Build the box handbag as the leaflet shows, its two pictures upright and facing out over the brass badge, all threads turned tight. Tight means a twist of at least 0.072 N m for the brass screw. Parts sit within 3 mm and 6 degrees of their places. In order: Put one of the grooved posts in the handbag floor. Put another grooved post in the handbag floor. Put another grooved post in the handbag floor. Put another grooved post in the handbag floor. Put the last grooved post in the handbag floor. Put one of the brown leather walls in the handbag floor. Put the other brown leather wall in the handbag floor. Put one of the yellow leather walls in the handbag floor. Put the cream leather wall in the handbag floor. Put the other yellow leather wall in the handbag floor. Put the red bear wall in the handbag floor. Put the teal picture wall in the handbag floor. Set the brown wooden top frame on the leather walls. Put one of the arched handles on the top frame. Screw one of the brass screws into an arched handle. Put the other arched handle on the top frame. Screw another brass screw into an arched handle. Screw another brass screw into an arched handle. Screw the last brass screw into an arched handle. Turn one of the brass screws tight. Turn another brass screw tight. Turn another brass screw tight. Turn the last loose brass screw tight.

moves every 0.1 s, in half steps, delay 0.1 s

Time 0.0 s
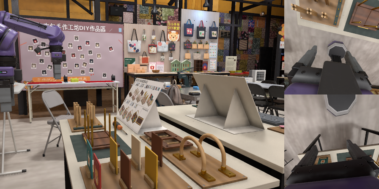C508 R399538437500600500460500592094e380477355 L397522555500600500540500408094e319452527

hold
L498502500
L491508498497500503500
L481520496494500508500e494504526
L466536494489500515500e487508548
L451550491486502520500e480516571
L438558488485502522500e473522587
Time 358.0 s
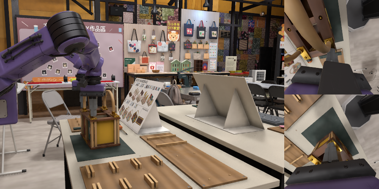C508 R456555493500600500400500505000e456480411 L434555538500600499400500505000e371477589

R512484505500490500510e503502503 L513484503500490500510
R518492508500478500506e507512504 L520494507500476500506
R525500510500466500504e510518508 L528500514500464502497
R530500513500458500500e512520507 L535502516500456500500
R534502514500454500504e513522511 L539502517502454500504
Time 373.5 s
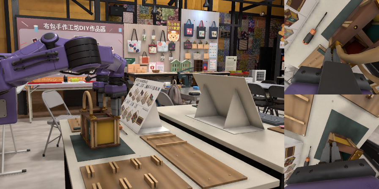C508 R478558502500600500430500429008e463492420 L456558548500600500430500429008e383478580

R499500502500652500500e486460510 L500500500500652500500e499554537
R500500502500654500497 L500500500500652498497
R500500502500638500500 L500500502500638498505
R500500502500562500500e495484505 L502500501500560498500e499522515
R501500504500470500507 L502500501500470500510
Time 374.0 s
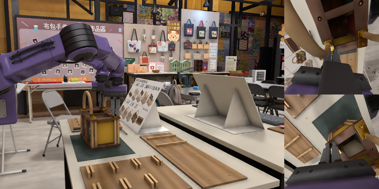C508 R478558502500600500402500521008e460484423 L456558547500600500402500522008e383487586

R503498503502396500500 L502500501500396500507
R502500501502362500500e516546488 L500500500498362500500e500456473
R500500500502350500500 L500500500498350500500
R500500498500348500500e514550490 L500500498498348500500e498454467
R500500500500348500500 L500500500500346500500
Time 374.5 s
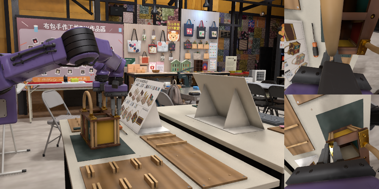C508 R478558503500600501411500454015e463492421 L456558548500600500411500454015e383479581

R502500500500364500500 L500500500500362500500e499458463
R500500500500440500500 L498500500500440500500
R500500500500530500492e498494500 L500500500500530500492
R498500500500604500500 L500500500500606500500
R498500500500640500500e491464504 L500500500500640500500e501548539
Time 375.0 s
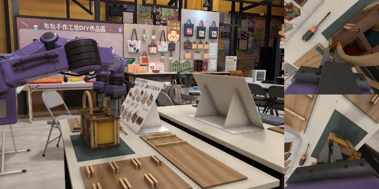C508 R478558503499600500444500417008e463495420 L456558548500600500444500417008e383476579

R498500500500650500500 L500500500500650500500
R500500502498654500497e486458510 L500500500500652500497e501554537
R500500502498652500500 L500500502500652500500
R500500502498638500500 L500500502500638500500
R500500502500560500500e493482506 L502500501500560500500e499522513
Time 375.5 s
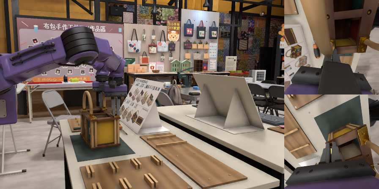C508 R478558502500600500400500504008e461486422 L456558547500600500400500504008e383486585

R500500502500470500507 L502500501500470498507
R500498502502396500500e514536488 L502500501500396500500
R502500501502360500500 L502500500498362500500e498456476
R500500500502350500500 L500500500498350500500
R501500498500348500500e514548490 L500500498500348500500e500454467
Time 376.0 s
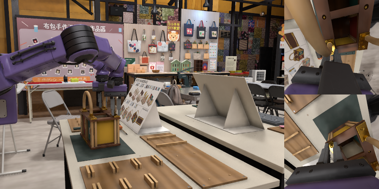C508 R478558503500600500404500473015e462490421 L456558548500600500404500473015e383481583

R500500500500348500500 L498500500500346500500
R500500500500362500500 L498500500500362500500
R500500500500440500500e504516499 L500500500500440500500
R500500500500530500492 L500500500500532500492
R500500500500606500500e492474502 L500500500500606500500e502538533
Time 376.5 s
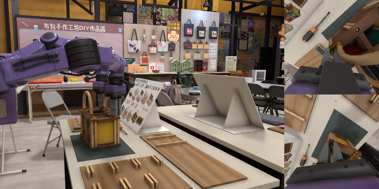C508 R478558503499600500454500411015e464496420 L456558548500600500454500411015e383474577

R500500500500640500500 L500500502500638500500
R500500500500650500500e489460507 L500500500500650500500e501554539
R500500500500652500497 L500500502500652500500
R500500500498652500505e484456512 L500500502500654500500e500556535
R500500500498638500500 L500500502500638500500
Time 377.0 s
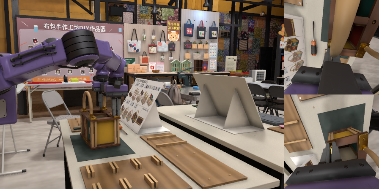C508 R478558503500600501401500484008e461488421 L456558547500600500401500484008e383484584

R500500502498560500500 L502500501500560498500
R500500502500470500510e503512497 L502500501500468498507e499490496
R500500502500394500507 L502500501500394500500
R502500500502360500500e517548486 L502500501500360500500e498456474
R502500500502350500500 L500500500500350500500
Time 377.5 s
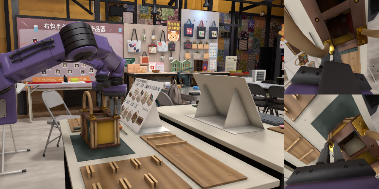C508 R478558503499600500400499493015e462489422 L456558548500600500400500494015e383483584

R501500498502348500500e514548488 L500500500500348500500
R500500500500348498500 L498500500500348500500
R500500500500362498500e511542493 L500500500500362500500e501458463
R500500500500436498500 L500500500500436500500
R500500500500522500492 L500500500500522500492
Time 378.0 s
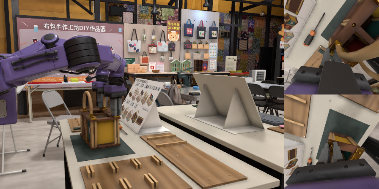C508 R478558503500600500452500412015e464497420 L456558548500600500452500412015e383474577

R500500500500594500500e494474501 L500500500500592500500
R500500500500626500500 L500500502500624500500e501544537
R500500500500636500500 L500500500500636500500
R500500500500638500497e487460507 L500500500500638500500
R500500500500638500505 L500500502500640500497
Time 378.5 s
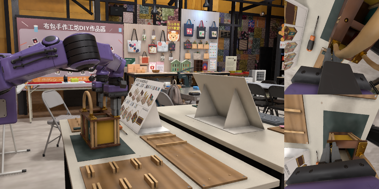C508 R478558503500600500410500456008e462490421 L456558547500600500410500456008e383481583

R500500500500632500500e486462510 L500500502500632500500
R500498500500596500500 L502500501500596500500
R500498502500556500500 L502500501500554500500
hold
L502500501500506498500
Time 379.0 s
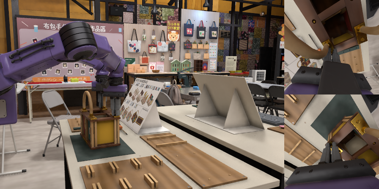C508 R478558503500600500403500524008e460485422 L456558547500600500403500524008e383487586

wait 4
L500500500500500500500
hold
hold
hold
R502498501500458500510 L502500501500456500507
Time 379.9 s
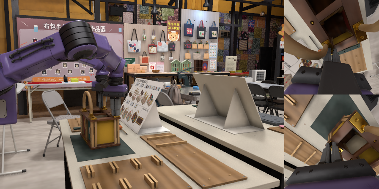C508 R478558503500600500403500525008e460485422 L456558547500600500403500526008e383487586

R502498501500416500507e511528493 L502500501500414500500
R500500500500380500500 L502500501500378500500
R500502498500366500500 L500500500500366500500e498458474
R500502498500362500500 L500500500500362500500
R500502498500362500500e512544491 L498500500500362500500
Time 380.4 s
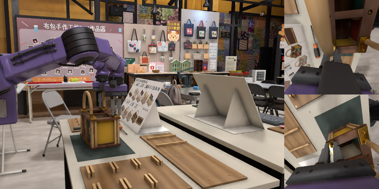C508 R478558503500600500406500465015e463491421 L456558548500600500407500464015e383480582

R500500500500362500500 L500500502500362500500
R500500500500376500500 L500500500500376500500e498462467
R502500500502450500500 L500500500500450500500
R500500500500536500492e498492500 L500500500500536500492
R500500502500608500500 L500500500500608500500
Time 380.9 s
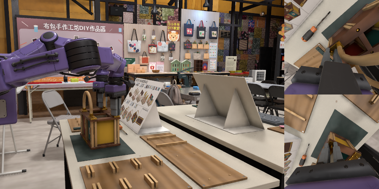C508 R478558503500600500455500411015e464496420 L456558548500600500455500411015e383474577

R499500502500640500500e489462507 L500500502500640500500e500548541
R499500502500652500500 L500500500500650500500
R499500502500654500497e486456510 L500500500500652500500
R500500502500654500500 L500500502500654500497
R500500502500638500500e486460512 L500500502498638500505e499550529
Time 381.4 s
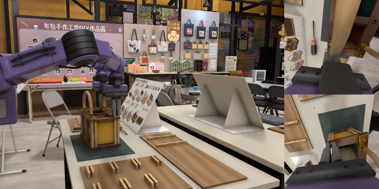C508 R478558502500600500401500483008e461488422 L456558548500600501401500483008e383483584

R500500502500562500500 L500500502498560500500
R501500504500472500507 L502500501498468500510
R501498504500398500500e512534491 L502500501500396500507e498468482
R500500502502362500500 L500500500500362500500
R500500500500350500500 L500500500500350500500
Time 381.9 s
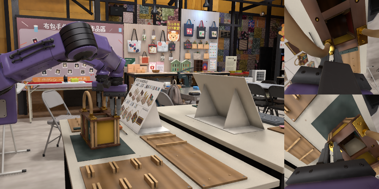C508 R478558503500600500400500493015e462489422 L456558548500600500400500493015e383483584

R501500498500348500500e514548488 L498500500500348500500e498450466
R500498500500348500500 L498500500500348500500
R500500500500362500500 L499500502500362500500
R500500500502440500500e505518497 L500500500500440500500e501484485
R500500500500530500492 L500500498500530500492
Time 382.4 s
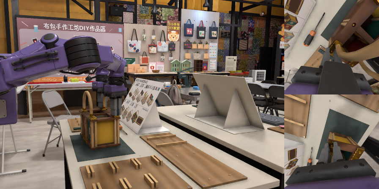C508 R478558503500600500452500412015e464496420 L456558548500600500452500412015e383473577

R500500500500606500500e494476501 L500500498500604500500
R500500502500640500500 L500500500500640500500
R500500502500650500500 L500500500500650500500e501554539
R500500502500652500500 L500500500500654500497
R500500502500654500497e484454512 L500500502500654500504
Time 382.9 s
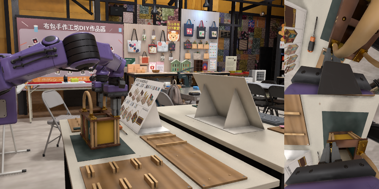C508 R478558503500600500407500463008e462490421 L456558548500600500407500463008e383482583

R500500502500638500500 L500500502500638500500
R500500502500562500500 L502500501500560500500e501522512
R500500502500470500507 L502500501500468500510
R502500501500396500500e512534491 L502500501500396500507e498470484
R502500500500362500500 L500500500500362500500
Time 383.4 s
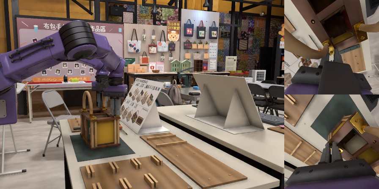C508 R478558503500600500401500512015e461487422 L456558548500600500401500512018e383485585

R502500500502352500500e516550488 L500500498500350500500
R500500500502348500500 L500500498498348500500
R500500500502348500500e513548493 L500500500498346500500e499452463
R500500500500362500500 L500500502500362500500
R500500500500440500500 L499500502500440500500
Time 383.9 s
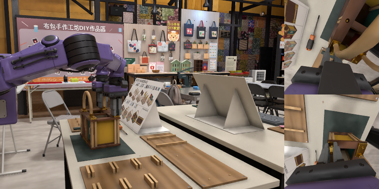C508 R478558503499600501438500422015e464496420 L456558548500600500438500422015e383475578

R500500500500530500492e498492500 L498500500500532500492e498512511
R498500500500606500500 L498500500500606500500
R499500502500640500500e491464506 L500500500500640500500e500550541
R499500502498650500500 L500500502500650500500
R499500502498652500500e488460509 L500500502500652500497
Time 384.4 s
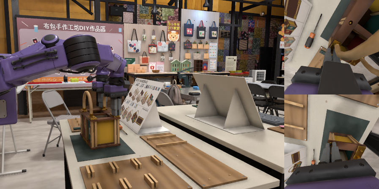C508 R478558502500600501417500445008e463492421 L456558548500600500417500445008e383480582

R500500502500654500497 L500500502500652500505
R500498502500638500500 L500500502500638498500e499550529
R500498502500562500500 L500500502500560498500
R501498504500470500507e504510499 L502500501500470498510
R500498502500396500500 L502500501500394500507
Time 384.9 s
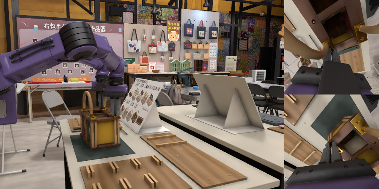C508 R478558502500600500403500524009e461485422 L456558548500600500403500524018e383486586

R500500500500362500500e516546490 L500500500500360500500e500456473
R501502498502350500500 L500500498498350500500
R502502500502348500500e514548490 L500500498498348500500
R500500500502348500500 L500500500498348500500
R500500500500364500500e509540496 L500500500500362500500e501456461
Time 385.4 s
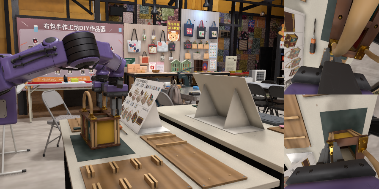C508 R478558503500600501423500436015e463494420 L456558548500600500423500436015e383477580

R500500500500440500500 L500500502500440500500
R500500500500530500492e499494504 L500500500500530500492
R500500502500604500500 L500500502500606500500
R498500500500640500500e491462506 L498500500500640500500e501548539
R498500500500650500500 L498500500502650500500
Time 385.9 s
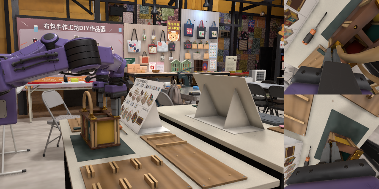C508 R478558503499600501430500429008e463493420 L456558548500600500430500429008e383478580

R500500502498654500497e486458510 L500500502500652500497e501554537
R500500502498652500500 L500500502500652500505
R500500502498638500500 L500500502500636500500
R500498502500560500500e493482504 L500500502500560500500e499522513
R500498502500470500507 L502500501500470498510
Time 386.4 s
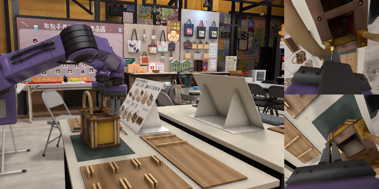C508 R478558503500600500402500521008e460485423 L456558547500600500402500521008e383487586

R500498502502396500500e514538488 L502500501500396498507
R500500500500360500500 L500500500500360500500
R500500498502350500500e516550488 L500500498500350500500e499452469
R501500498500348500500 L500500498498348500500
R502500500500348500500e513548493 L500500500498348500500
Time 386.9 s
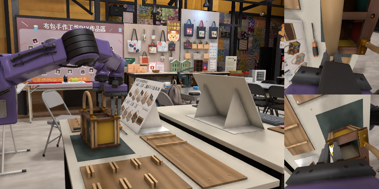C508 R478558503500600500411500454015e463493421 L456558548500600500411500454015e383479581

R500500500500362500500 L500500500498362500500
R500502500500436500500 L500500500500436500500e502482483
R500500500500522500492 L500500500500522500492
R500500500500592500500e494474501 L500500500502592500500
R499500502500626500500 L499500502500624500500
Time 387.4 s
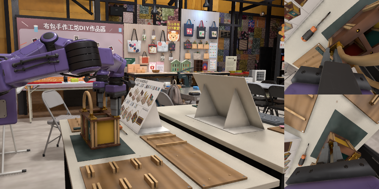C508 R478558503499600500446500416008e464495421 L456558548500600500446500416008e383476579

R498500500500636500500e491464504 L499500502500636500500e500548535
R500500500500638500500 L499500502500638500500
R500500500500638500497e488462509 L500500502500638500497e501552531
R500500502500632500500 L500500502500632500500
R500500502498596500500 L500500502500596500500
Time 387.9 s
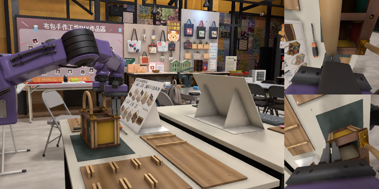C508 R478558503500600501400500492008e461488422 L456558547500600500400500492008e383485585

R500500502500556500500
L502500501500522498500
R500500502500506500500
hold
hold
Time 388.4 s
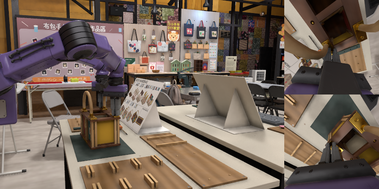C508 R478558503500600500403500525008e460485423 L456558547500600500403500526008e383487586

hold
R500500502500458500507e507518494 L503500503500456500507
R500500502500416500500 L503500503500414500500
R500500502500378500500 L500500502500378500500e499462480
R502500500502366500500e514542488 L500500498500364500500
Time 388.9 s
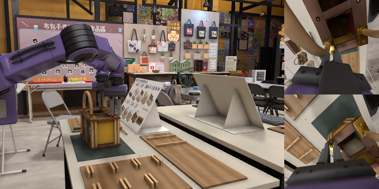C508 R478558503500600500400500492015e462488422 L456558548500600500400500492015e383484585

R500500498502362500500 L498500499500362500500
R501500498502362500500e512544491 L500500500500362500500
R500500500500362500500 L500500500500362500500
R500500500500376500500 L500500500500376500500
R500500500500450498500e504516499 L500500500500450500500e499486488
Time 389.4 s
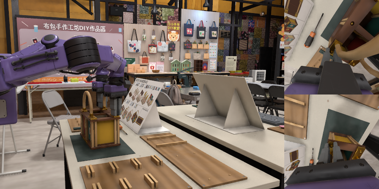C508 R478558503499600500448500415015e464496420 L456558548500600500447501415015e383475578

R500500500500536500492 L500500500498536500492
R500500500500608500500e494476501 L500500500500608500500
R500500502500640500500 L500500500500640500500
R500500502500650500500e489458507 L500500500500650500500e501552537
R500500502500652500500 L500500502500652500497
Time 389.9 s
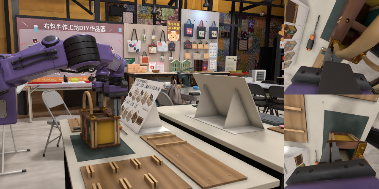C508 R478558503500600500411500454008e463492421 L456558548500600500411500454008e383480582

R500500502500654500497e484456510 L500500502500652500505e502556534
R500500502500638500500 L500500502500638500500
R500500502500560500500 L500500502500560500500
R500498502500470500507e503510497 L502500501500468500510e499490496
R500498502500396500500 L502500501500394500507
